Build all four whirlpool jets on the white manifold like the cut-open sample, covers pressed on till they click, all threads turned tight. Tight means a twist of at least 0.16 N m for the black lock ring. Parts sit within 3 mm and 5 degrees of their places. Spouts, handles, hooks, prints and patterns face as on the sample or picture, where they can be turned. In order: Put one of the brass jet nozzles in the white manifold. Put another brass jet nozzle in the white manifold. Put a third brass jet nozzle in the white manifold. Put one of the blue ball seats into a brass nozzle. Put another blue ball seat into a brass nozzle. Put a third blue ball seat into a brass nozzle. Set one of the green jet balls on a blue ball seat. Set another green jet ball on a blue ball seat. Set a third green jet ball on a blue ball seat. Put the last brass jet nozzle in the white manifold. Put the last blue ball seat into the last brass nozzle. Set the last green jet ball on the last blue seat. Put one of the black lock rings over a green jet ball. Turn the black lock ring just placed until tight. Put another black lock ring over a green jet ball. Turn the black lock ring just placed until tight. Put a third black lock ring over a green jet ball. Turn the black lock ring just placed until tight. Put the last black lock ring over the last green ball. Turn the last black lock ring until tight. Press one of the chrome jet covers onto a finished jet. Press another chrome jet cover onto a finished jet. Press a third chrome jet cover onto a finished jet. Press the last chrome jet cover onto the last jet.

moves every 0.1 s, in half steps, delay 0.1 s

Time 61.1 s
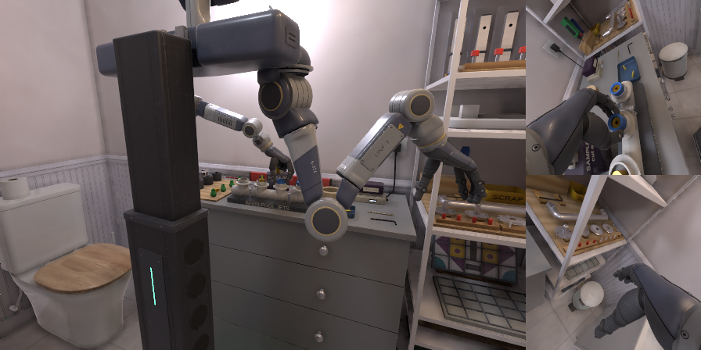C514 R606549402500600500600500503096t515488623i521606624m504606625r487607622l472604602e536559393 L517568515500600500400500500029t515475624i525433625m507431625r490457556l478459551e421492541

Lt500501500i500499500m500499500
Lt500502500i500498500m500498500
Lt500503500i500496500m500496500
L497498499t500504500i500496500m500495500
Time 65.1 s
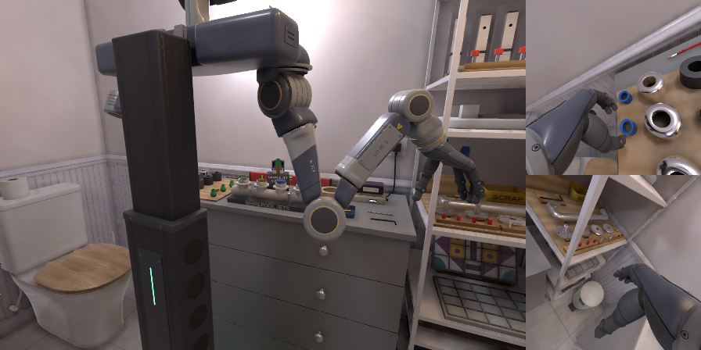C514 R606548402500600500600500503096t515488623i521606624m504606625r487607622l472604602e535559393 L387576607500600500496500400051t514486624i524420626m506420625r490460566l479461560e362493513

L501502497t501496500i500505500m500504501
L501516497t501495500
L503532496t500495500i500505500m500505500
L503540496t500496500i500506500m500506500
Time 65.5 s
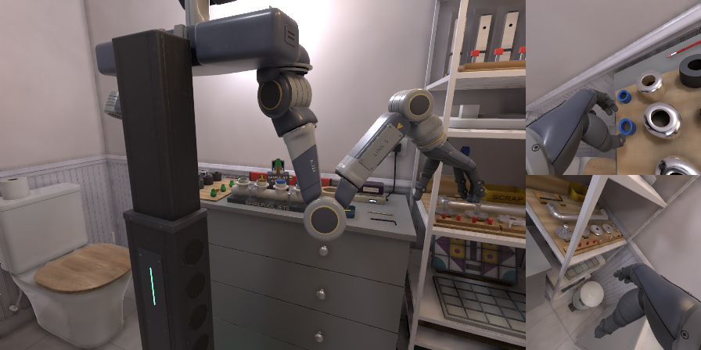C514 R606549402500600500600500503096t515488623i521606624m504606625r487607622l472604602e535559393 L387580607500600500496500400042t515482625i524425626m506424626r490460566l479461560e362496514

L501538497t500496500i500506500m500506500e510520511
L499528498t500496500i500506500m500506500
L499518498t500496500i500506500m500506500
L501508497t500495500i500506500m500506500
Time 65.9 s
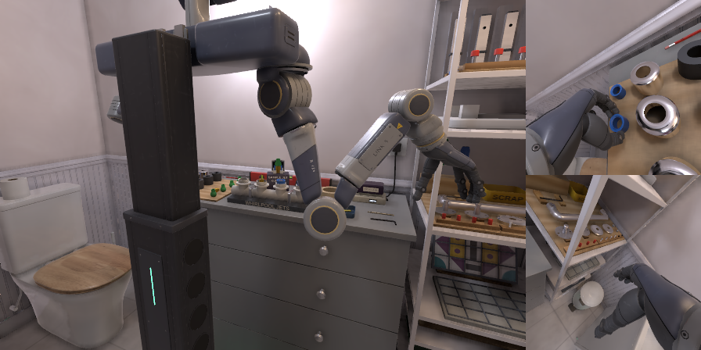C514 R606549402500600500600500503096t515488623i521606624m504606625r487607622l472604602e535559393 L387587607500600500496500400032t515478625i524431626m506431626r490460566l479461560e364499515

Lt500498499i500502499m500501499
Lt500493499i499502499m500502499r500500499l500499499
Lt501489497i499504498m500504498r500500497l501500497
Lt501487497i499506498m500505498l501500497
L499496498r500500497l501499497
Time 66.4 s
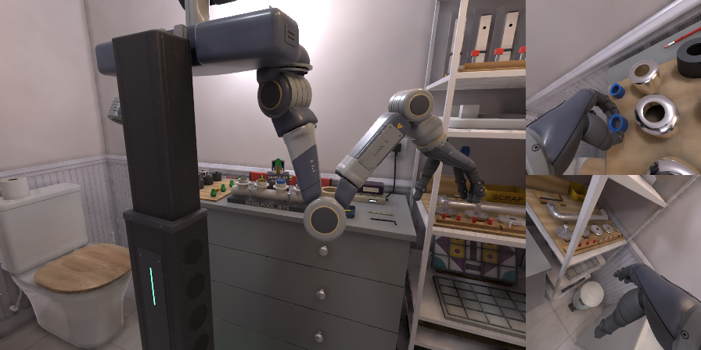C514 R606549402500600500600500503096t515488623i521606624m504606625r487607622l472604602e535559393 L387588607500600500496500400029t515477624i524433625m506432625r490460564l479461557e364500515

L499486498500504500500m500506498r500500497l501500497
L501470497500508500500r500500497l500500498
L508446489500512500500i499506499r500500497l500500498
L520428481500516500500e482456482
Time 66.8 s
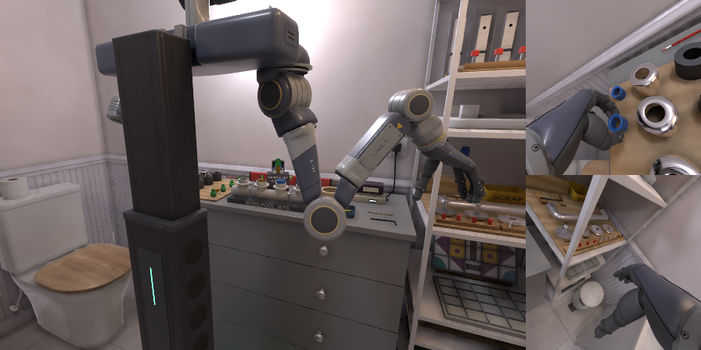C514 R606548403500600500600500503096t515488623i521606624m504606625r487607622l472604602e535559393 L388581606500600500490500400029t515477624i524433625m507432625r490460560l479461555e362497513

L539424467500518500500r500499497l500499498
L558430455500518500500
L569442447500518500500
L574452442500518500500r499499498l500499498e495450487
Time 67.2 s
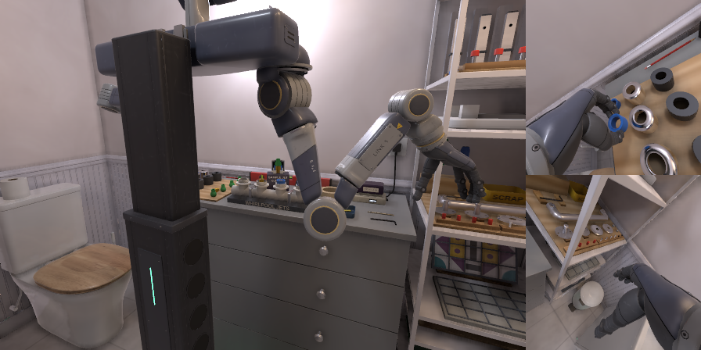C514 R606548402500600500600500503096t515488623i521606624m504606625r487607622l472604602e535559393 L400566597499600500476500403029t515476624i524433625m507432625r490459558l479460553e358485508

L577462439499518498500e500454491
L578470438499518498500
L580474437499518498500r500498499l500499500
L582478436500518500500e508474503
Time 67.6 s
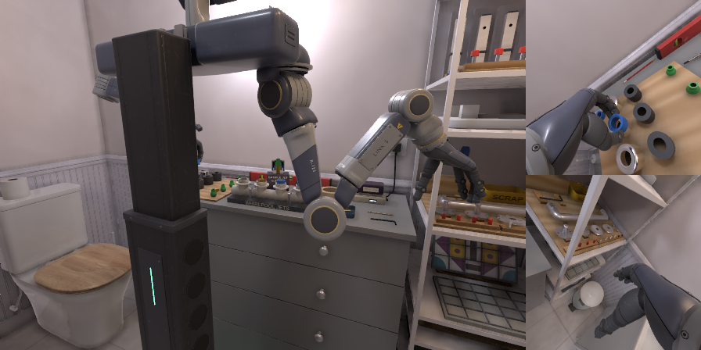C514 R606549402500600500600500503096t515488623i521606624m504606625r487607622l472604602e535558393 L417559584500600500463500407029t515476624i524433625m507432625r490458556l478458551e358477506

L582482436500518500500e511476508
L582486436498520501500e514486515
L582488436497520499500e514492518
L582490436499518498500e515498521
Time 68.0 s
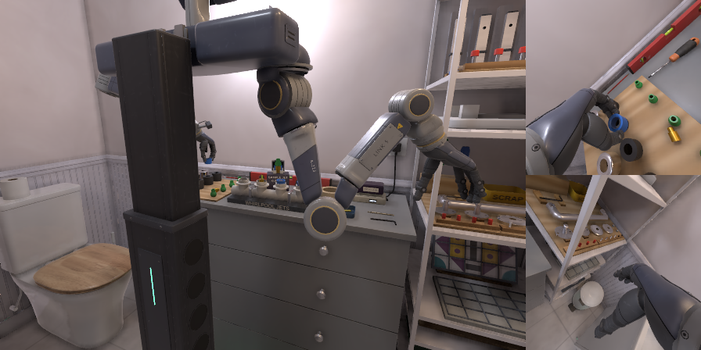C514 R606549402500600500600500503096t515488623i521606624m504606625r487607622l472604602e535558393 L436556570500600500450500413029t515476624i524433625m507432625r490457556l478458551e361473509

L581492434500518500500e521504528
L583494433500518500500e523508533
L582496436499518498500e531512538
L582498436499518498500e541516544
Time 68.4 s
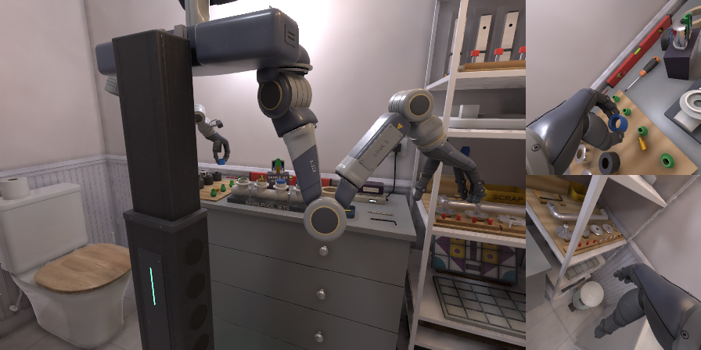C514 R606549402500600500600500503096t515488623i521606624m504606625r487607622l472604602e535559393 L454555556500600500438500421029t515476624i524433625m507432625r490457556l478458551e367475516

L582500436500518500500e548520550
L582502436500518500500e556524552
L582504436499518498500e562524552
L581506434499518498500e573526551
